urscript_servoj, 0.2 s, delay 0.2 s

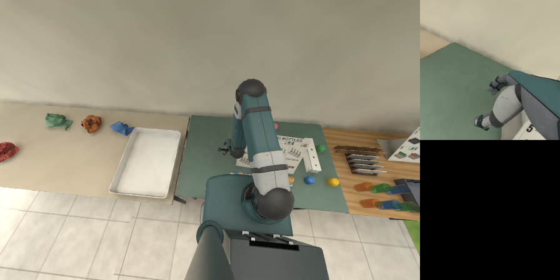R joints -13 67 130 -51 28, 421 110 128, -5 28 -96, 98 -17 -10, 63, tips 15 8 124, 24 85 125, 7 86 125. Torso joints 924. Base. Camera 7 179 1037, 46 4 -89, 9 -100 0
servoj([-0.2191, 1.1716, 2.2626, -0.8952, 0.4972])
rq_move(89)
set_thumb([0.015, 0.008, 0.124])
set_index([0.024, 0.085, 0.125])
set_middle([0.007, 0.086, 0.125])
set_torso([0.924])
set_base([0.000, 0.000, 0.0000])

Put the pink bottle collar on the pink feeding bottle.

servoj([-0.2192, 1.1718, 2.2631, -0.8962, 0.4974])
rq_move(88)
set_index([0.023, 0.085, 0.125])
set_base([0.026, 0.000, 0.0004])
